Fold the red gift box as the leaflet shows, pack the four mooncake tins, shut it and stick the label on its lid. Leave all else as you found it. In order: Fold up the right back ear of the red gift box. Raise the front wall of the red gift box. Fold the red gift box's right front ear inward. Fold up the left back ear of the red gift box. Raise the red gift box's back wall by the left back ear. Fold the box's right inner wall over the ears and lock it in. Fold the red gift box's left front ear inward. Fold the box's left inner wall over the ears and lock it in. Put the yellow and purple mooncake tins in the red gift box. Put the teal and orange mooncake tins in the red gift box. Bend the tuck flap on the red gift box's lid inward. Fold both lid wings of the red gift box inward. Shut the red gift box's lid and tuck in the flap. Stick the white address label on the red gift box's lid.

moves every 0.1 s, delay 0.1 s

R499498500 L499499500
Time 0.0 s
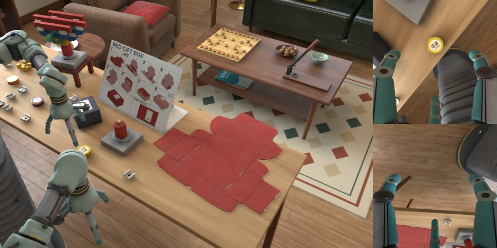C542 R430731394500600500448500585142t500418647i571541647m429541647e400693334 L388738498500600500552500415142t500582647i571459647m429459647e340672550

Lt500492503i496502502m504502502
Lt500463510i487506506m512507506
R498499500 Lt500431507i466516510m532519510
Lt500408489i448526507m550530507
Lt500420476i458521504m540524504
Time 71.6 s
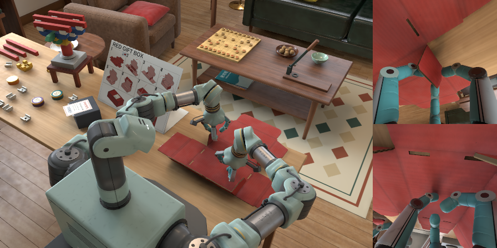C542 R545766473487595527411500455010t500501646i517509608m484509608e577703392 L534761519516599506421508561029t500522633i520489632m480489632e462700483

Lt500500499i497501499m503501499
Rt500488505 Lt500495498i492504496m508504496
Lt500502502i504498503m496498503
Lt500502502i504498503
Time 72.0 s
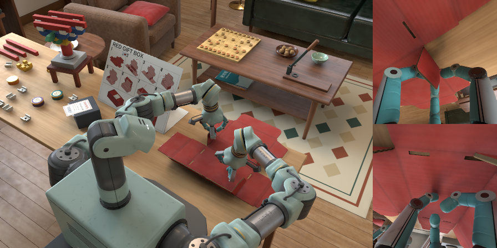C542 R545767474487595527411500455009t500500646i517509608m484509608e577703392 L533761519515599506421508561018t500519630i514492629m487492629e462700483

hold
L499499499m497498502
hold
hold
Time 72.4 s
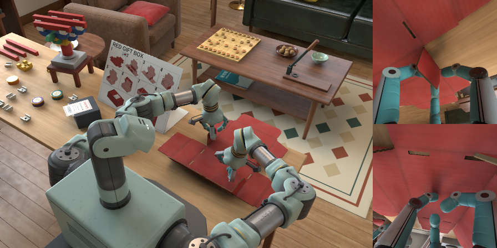C542 R545767474487595527411500455009t500500646i517509608m484509608e577703392 L533761519515599506421508561027t500522633i519489632m481489633e461700483

Lt500495500i497502500m504502500
Rt500490506 Lt500494500i496503500
Lm504503500
Lt500496500i496502500m504503500
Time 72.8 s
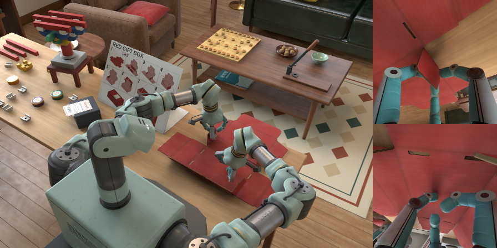C542 R545767474487595527411500455009t500500646i517509608m484509608e577703392 L533761519515599506421508561019t500517633i516491633m485491633e461700483

Rt500490506 Lt500497500i496502500m504503500
Lt500496500i496502500m505502500
Lt500496500i496502500m505502500
Lt500496500i496502500m505502500
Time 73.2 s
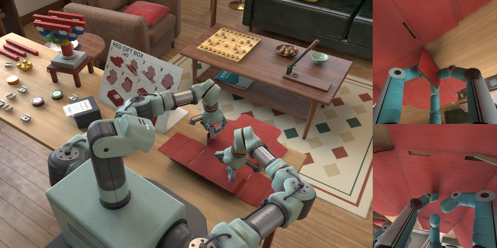C542 R545767474487595527411500455010t500501646i517509608m484509608e577703392 L533761519515599506421508561009t500513633i512493633m489494633e461700483

Lt500496500i496502500m505503500
Lt500501500i496503500m505503500
Li495503500m500501500
Lm499500499
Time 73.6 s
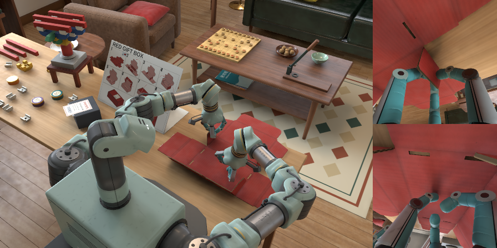C542 R545767474487595527411500455010t500501646i517509608m484509608e577703392 L533761519515599506421508561004t500512633i508495633m493495634e461700483

Lt500497498i498501498m503502497
Lt500494497i496503495m507504495
Lt500492496i493504493m510506493
Lt500493496i491505493m510506493
L499498498i492505493
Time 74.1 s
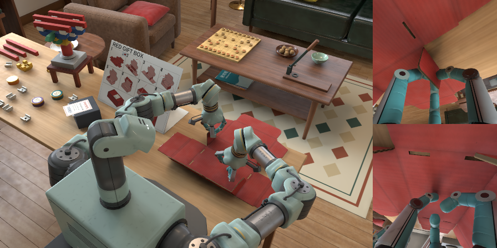C542 R545767474487595527411500455010t500501646i517509608m484509608e577703392 L533761519515599506421508561001t500511632i507496632m495496632e461701483

L497495496501500499500
L495491492502500499500
L492487487503500498500
L489486483503500498500
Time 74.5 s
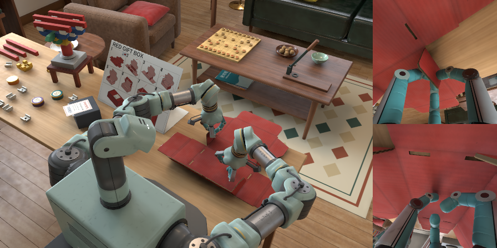C542 R545767474486595527411500455010t500501646i517509608m484509608e577703392 L532759517517598508422508561001t500511633i507496632m495496632e457701485

L486486480503500497500
L486487478504500497500t500493495
Rt500486507 L486490476504501497500
Rt500485508 L486493474504501497500
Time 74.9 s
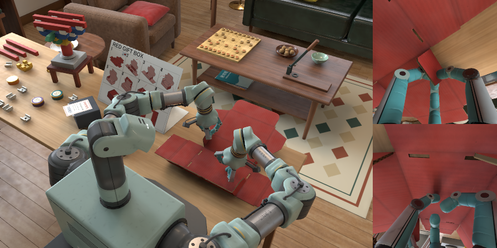C542 R544767473486595526411499455012t500504644i517509608m484509608e577703392 L527756511520597513422508562001t500512634i507496632m495496632e447701488

Rt500484508 L485498473503501497500
Rt500483509 L485503473503500497500
Rt500482509 L486508474503500497500
Rt500481510 L487513475503500497500
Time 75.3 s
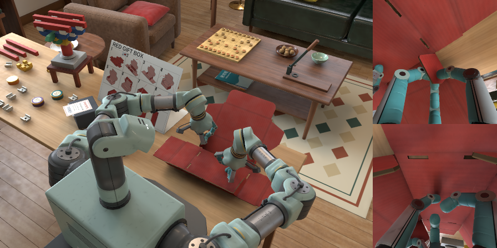C542 R544767473486595526411499455013t500505644i517509608m484509608e577704392 L522755504524595518422508562001t500512633i506495632m495496632e438703490

Rt500480510 L489517479502501498500
Rt500479510 L491518483502501499500
Rt500479510 L495516489
Rt500478510 L498512494500501500500
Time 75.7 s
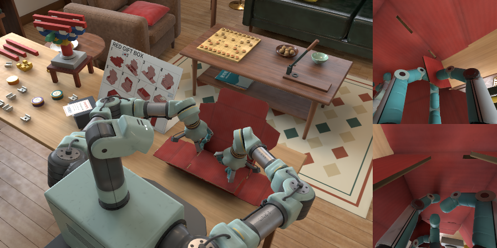C542 R544767473486595526411499455012t500504644i517509608m484509608e577704392 L518758498527594522422508562001t500512632i506494632m495496632e433707489

Rt500477510
hold
Rt500476510 Lt500493497i493508493
Rt500475510 Lt500491496i491509491m511507491
Rt500475510 L501509500t500486492i485512484m516511484
Rt500475510 Lt500484490i482514481m519512481
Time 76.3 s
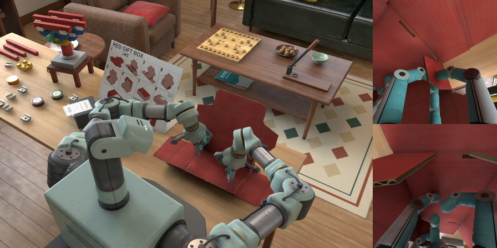C542 R544767473486595526411499455011t500503644i517509608m484509608e577704392 L518758498527594522422508562001t500512631i506494632m495496632e433707489

Rt500475510 L502510499
R502509500 L502511499i482514481
R502502501t500475510
R502495501 Lt500484489i482513481
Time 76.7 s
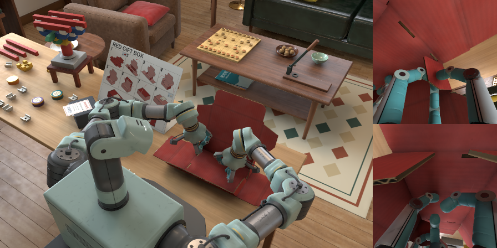C542 R543767472486596526411499455010t500501645i517509608m484509608e577704392 L518759497527594522422508562001t500511631i506494632m495496632e433708489

R503488501
R503483499t500479507
R506476494500505501500t500491504
R508467489500511502500t500511497
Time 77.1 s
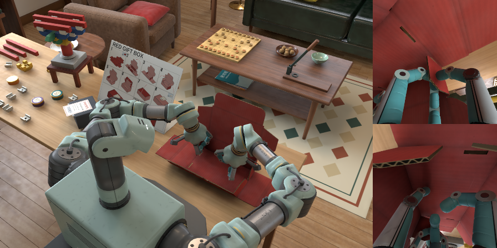C542 R545762473486596526410499456025t500476655i517509608m484509608e578700392 L519760498527594521422508562000t500510631i506495632m496496631e433708489

R511463484500515504500t500520494
R512463483499516504500t500516494
R514463484499517504500t500512495
R513466484499517504500t500507497
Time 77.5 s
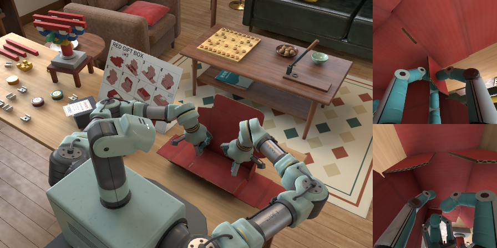C542 R549750468487595528404495473012t500495649i517509608m484509608e584694386 L519760498527594521422508563000t500510631i506495632m496496632e433708489

R514475483498519506500
R514488480497521507500t500502499
R514496479496522508500
R514499479496523508500
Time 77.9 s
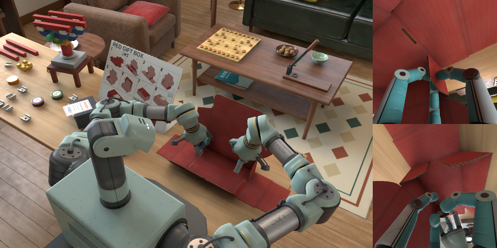C542 R553744462487595528401487497009t500500647i517509608m484509608e588693380 L519761498527594521423508563000t500510631i506495632m496496632e432708489

R514499480496523508500
R514499480496523507500
R514499480497523507500
R514499479497523507500
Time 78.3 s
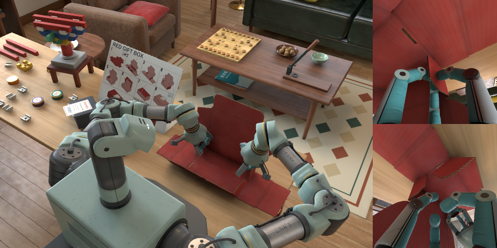C542 R558744455486595528405479525009t500500647i517509608m484509608e591695373 L519761498527594521423508563000t500510631i506495632m496496632e432708489

R514500479496523508500
R516499478496522508500
R528499474496517506500
R541499469496511503500
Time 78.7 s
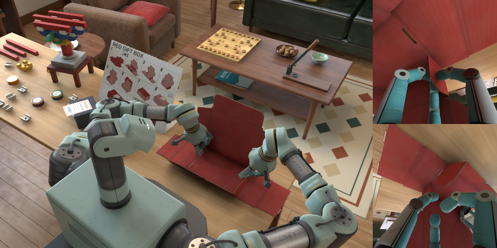C542 R564744447485595528417472549009t500500647i517509608m484509608e594697364 L519761498527594521422508563000t500510631i506495632m496496632e432708489

R551499466495506501500
R551499466495504500500
R536499476
R518499487
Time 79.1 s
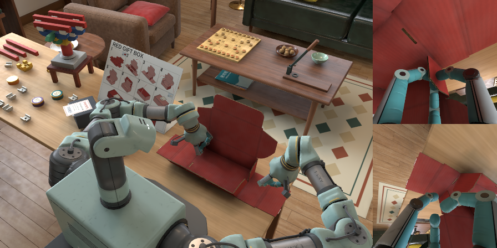C542 R581744436485596524421474556009t500500647i517509608m484509608e598695352 L519761498527594522422508563000t500510631i506495632m496496632e432708489

hold
R499499500500501500500
R499498500
hold
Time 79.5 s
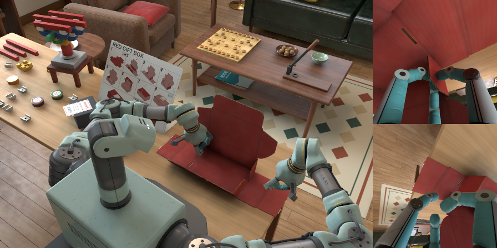C542 R582744435486596524422474556009t500500647i517509608m484509608e598694351 L519761498527594521422508563000t500510631i506495632m496496632e432708489

hold
hold
R499499500
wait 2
R499499500t500496502i501501504m499501504
Rt500477507i508505521m492505521
Rt500453508i529517537m471517537
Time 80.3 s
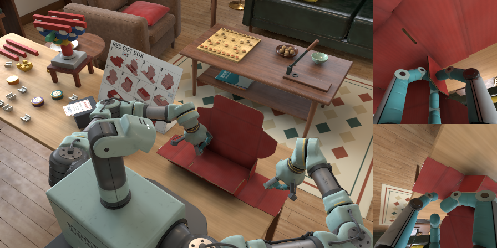C542 R582744435486596524422474557015t500494649i518510615m482510614e598694352 L519761498527594521422508563000t500510631i506495632m496496632e432708489

Rt500434501i543525534m456525534
Rt500441494i546526518m454526518
hold
Rt500482494
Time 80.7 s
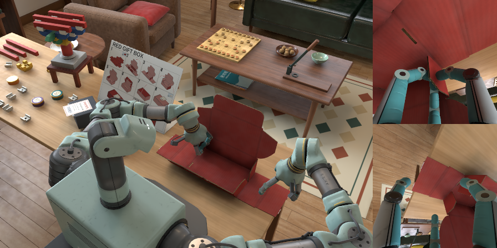C542 R582744435486596524422474557136t500425649i566538648m434538648e598694352 L519761498527594521422508563000t500510631i506495632m496496632e432708489

Ri505503498m495503498 Li483512481m517512481
Ri501501499m498501499 Lm517513481
Rt500508500i493497500m507496500 Lt500484489i482512480m518514480
R500500500t500513500i489494500m511494500 L499504499i481513479m519514479
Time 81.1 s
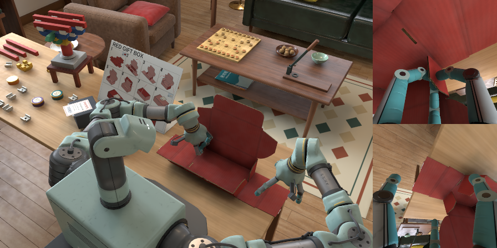C542 R582744435486596524422474556142t500420647i569540647m431540647e598694352 L519761498527594521422508563000t500510631i506495632m496496632e432708489

R501501500499499500500i490494500m510494500 L499505498
R501502501t500508499i491495499m509495499 L498506498
R501501501t500505500i491494500m510494500
R501501501499500501500t500505500i490494500m510494500 L498506498
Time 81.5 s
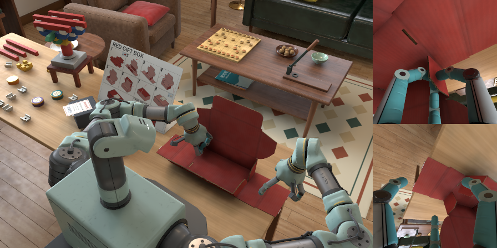C542 R582745436485596523421475556114t500433647i556532647m445532647e598695352 L518761497527594522422508563000t500510631i506495632m496496632e432709489

R501501500t500506500i490494500m511494500
R501501500t500507500i490494500m510494500 L498506498
R501501500t500508500i490494500m510494500
R501501501500500501500t500508500i490494498m510494497
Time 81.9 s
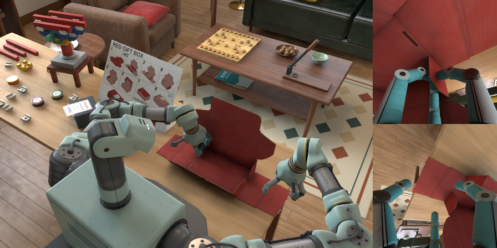C542 R583746436484596522421474556090t500441647i544525647m457525647e598695353 L518762497527594522423508563000t500510631i506495632m496496632e432709489

R501501501499500501500t500509500i490494494m510494493 L499505499
R501501501t500509499i490494490m510494489
R501501500t500509500i489494488m511494489
R501501500500499500500t500511494i490495491m509495492
